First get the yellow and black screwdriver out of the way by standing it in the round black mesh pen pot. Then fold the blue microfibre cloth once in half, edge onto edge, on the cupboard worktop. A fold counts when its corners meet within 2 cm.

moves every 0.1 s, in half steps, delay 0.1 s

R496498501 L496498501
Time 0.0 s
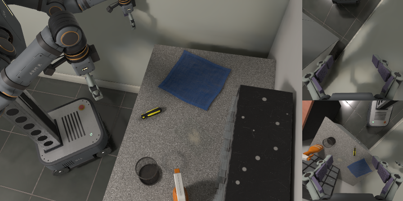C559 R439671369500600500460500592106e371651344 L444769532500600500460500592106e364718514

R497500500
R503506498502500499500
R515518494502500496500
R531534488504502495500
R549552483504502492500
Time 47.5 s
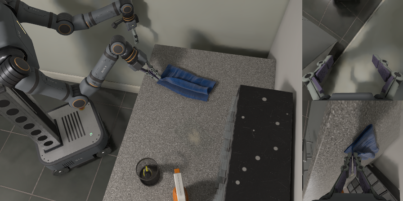C559 R480758434562576481578444530002e387766418 L444797532500600500460500592106e364746514

R493504497503504498500
R497500500
hold
hold
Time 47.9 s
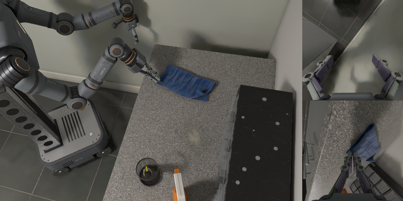C559 R479760433563575481577441525002e385767416 L444797532500600500460500592106e364746514

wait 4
R497498500500500500518
hold
hold
hold
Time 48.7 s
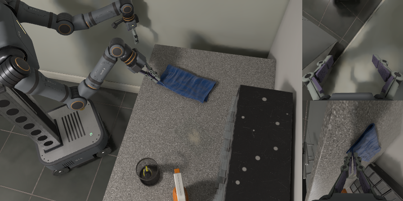C559 R479760433563575481577442525005e385767416 L444797532500600500460500592106e364746514

hold
hold
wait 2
R491488504
R480472507
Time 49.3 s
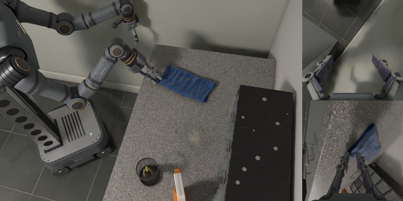C559 R479761433563575481577442525020e385767416 L444797532500600500460500592106e364746514

R474444508500498500500
R476414505500494500500
R505402489498484504500
R549408465497468510500
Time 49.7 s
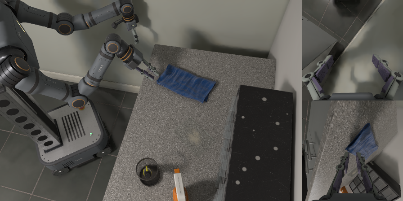C559 R476753434563575482577442526020e386766418 L444797532500600500460500592106e364746514

R589430439495458513500
R617456420496452515500
R630478406499450513500
R632492402504452512500
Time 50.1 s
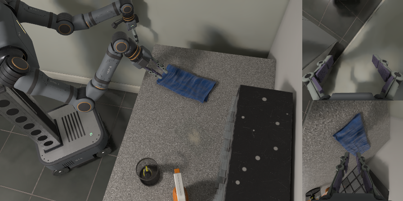C559 R488743426561579492574448543020e400756406 L444797532500600500460500592106e364746514

R629504399507452510500
R628512400512452506500
R620524403514452502500
R608532414514454500500
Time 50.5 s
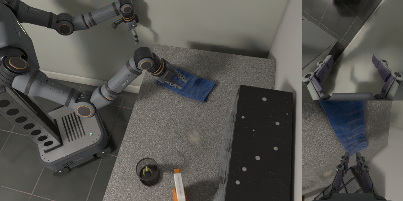C559 R508744412555583509564451559020e408742393 L444797532500600500460500592106e364746514

R586540432513462498500
R561544452509474496500
R538538471
R520526486
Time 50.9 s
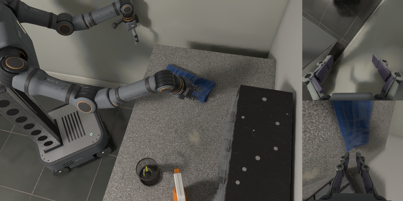C559 R522750402552582525552447566020e414729391 L444797532500600500460500592106e364746514

hold
hold
hold
hold
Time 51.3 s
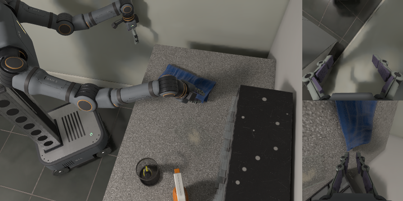C559 R524752400552581526551446567020e415727391 L444797532500600500460500592106e364746514

R496498501
R498506501500500500516
R503522505
R506538508
R506548508
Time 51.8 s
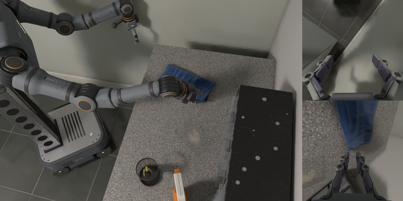C559 R524754400552581526551446567021e415727392 L444797532500600500460500592106e364746514

R505544511
R505530514
R503516515
hold
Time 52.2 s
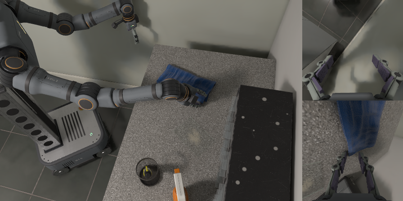C559 R526761402552581526551446567036e415727393 L444797532500600500460500592106e364746514

hold
hold
hold
hold
hold
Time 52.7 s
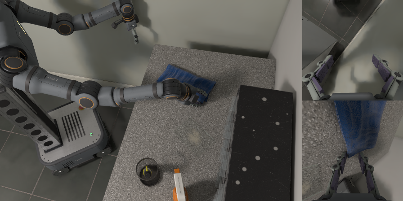C559 R526761403552581526551446567036e416727395 L444797532500600500460500592106e364746514

R497498502500500500464
hold
hold
hold
hold
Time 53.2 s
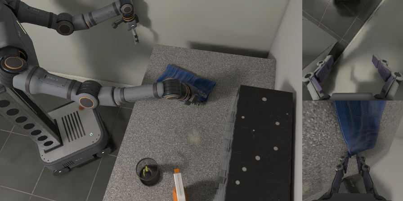C559 R526762403552581526551446567016e416727395 L444797532500600500460500592106e364746514

hold
hold
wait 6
R496482505503500498500
R500470510505500494500
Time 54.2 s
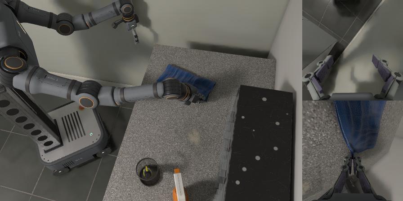C559 R526762403552581526551446567002e416727395 L444797532500600500460500592106e364746514

R504460517509500491500
R509458523512500489500
R515464528515500490500
R518474532518500487500
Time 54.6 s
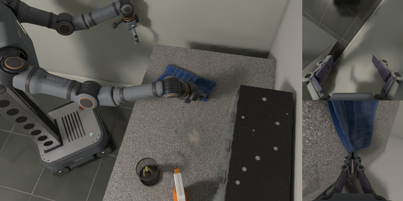C559 R527757405555579529549442565002e416727394 L444797532500600500460500592106e364746514

R513496522518500487500
R507516510517500486500
R500530493515500487500
R494534485514500488500
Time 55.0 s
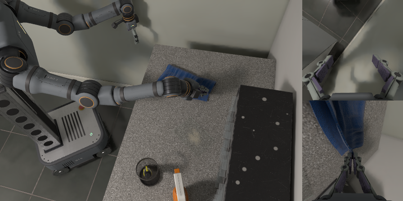C559 R530756409559573535546434560002e416727395 L444797532500600500460500592106e364746514

R492526486
hold
R494504499503500498500
hold
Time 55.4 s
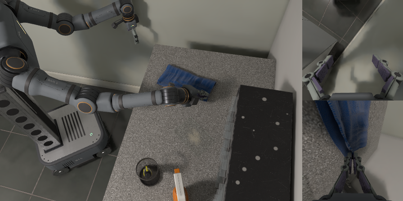C559 R530761406562568539542429556002e413731391 L444797532500600500460500592106e364746514

hold
hold
R496496501500500500518
R496496501
hold
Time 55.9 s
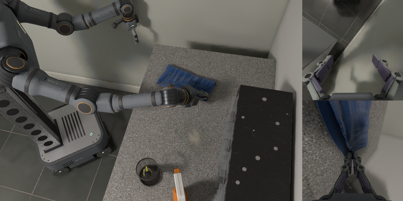C559 R530761406562567540542428555002e413731391 L444797532500600500460500592106e364746514

hold
hold
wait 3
R494494499
R485486493
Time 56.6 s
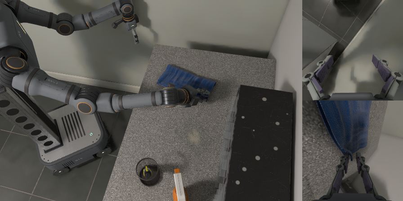C559 R530761406562567540542428555020e413731391 L444797532500600500460500592106e364746514

R476472487
R472450485
R472432485
R479426491
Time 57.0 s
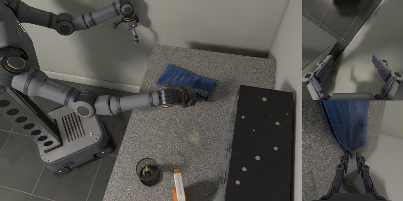C559 R528757405563567539542428555020e412733388 L444797532500600500460500592106e364746514

R484432494
R489450498
hold
hold
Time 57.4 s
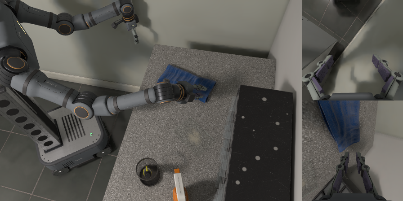C559 R526748404562567539542428555020e411732386 L444797532500600500460500592106e364746514

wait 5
R497496502
hold
hold
R491478501495500503540
R484460502489500508540
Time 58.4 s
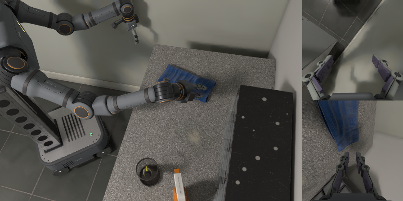C559 R526747404562567540542428555020e411731386 L444797532500600500460500592106e364746514

R477432502479500515540
R470414502472500520540
R465400503467500523540
R464396501467500526540
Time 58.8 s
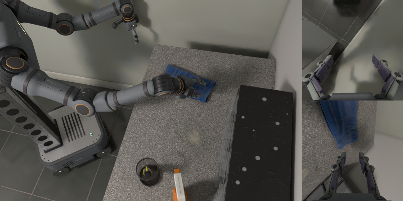C559 R524742404559572536545434559038e414727388 L444797532500600500460500592106e364746514

R466404500470500524540
R470418499475500520534
R477444502482500513500
hold
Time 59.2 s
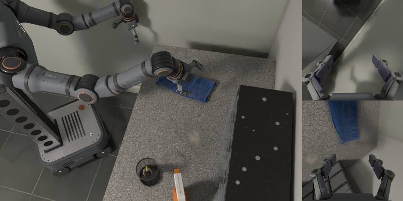C559 R519726404549584522553451570099e419716396 L444797532500600500460500592106e364746514

R491484501
hold
hold
hold
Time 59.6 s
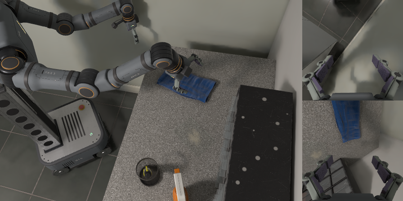C559 R518722403546587518554456572106e420712398 L444797532500600500460500592106e364746514

hold
hold
hold
hold
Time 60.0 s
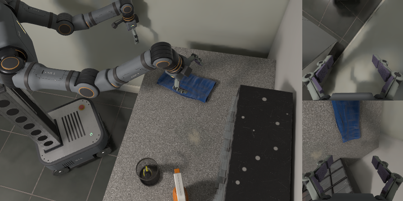C559 R518722404546587518554456572106e420712398 L444797532500600500460500592106e364746514

hold
hold
hold
hold
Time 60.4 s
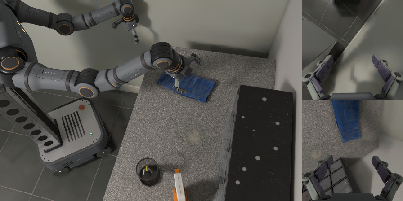C559 R518722404546587518554456572106e420712398 L444797532500600500460500592106e364746514

done
